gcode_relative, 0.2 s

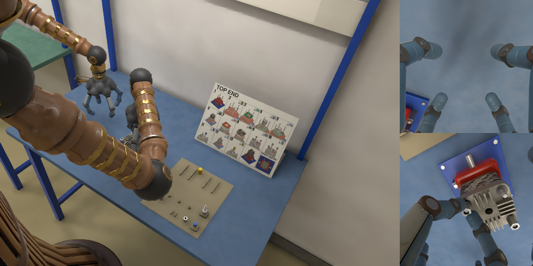R 518 64 187, 0 1 -100, -64 76 1, 8, tips 0 -14 179, 116 0 176, -1 14 179, -116 0 177. L 499 396 115, 0 0 -100, -1 100 0, 101, tips 0 60 179, 61 0 179, 0 -60 179, -60 0 179. Base. Camera 72 -745 1108, 49 52 -69, 78 -62 9

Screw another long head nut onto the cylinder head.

T1 G91 G1 X-0.1 Y0.3 Z-0.3 A-0.1 B0.0 C-24.9 S0.0
T2 G91 G1 X0.0 Y0.0 Z0.0 A0.0 B0.0 C0.0 S100.8
